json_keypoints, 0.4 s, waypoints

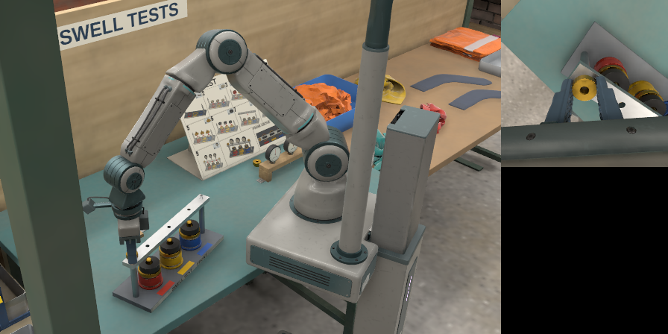R 373 407 989, 0 0 -100, 63 -78 0, 26. Base. Camera -413 1325 1967, 39 -76 -53, -88 -47 2
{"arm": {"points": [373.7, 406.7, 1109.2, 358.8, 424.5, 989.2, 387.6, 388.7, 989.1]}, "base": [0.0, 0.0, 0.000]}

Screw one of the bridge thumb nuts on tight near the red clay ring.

{"arm": {"points": [373.1, 406.7, 1109.4, 378.9, 424.1, 989.4, 367.2, 389.5, 989.4]}, "base": [-0.3, 0.0, 0.000]}
